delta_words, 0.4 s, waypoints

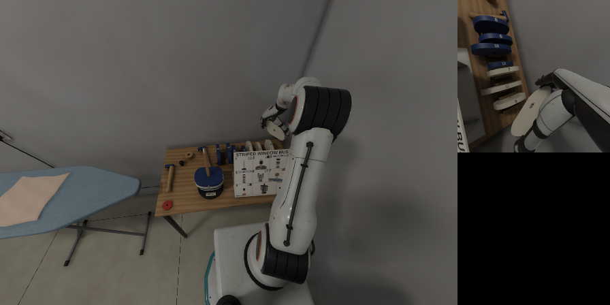R 289 636 720, 44 90 -3, -59 31 75, 136, tips 22 -20 172, 32 162 172, 5 157 176, -21 176 161, -46 152 143. Base. Camera 920, 0 77 64, 100 0 0

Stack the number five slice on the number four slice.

R left 40 up 64 near 37 tipnear 7 ccw 19 tipright 13t500509502i500500500m500488502l499503498 B500500500
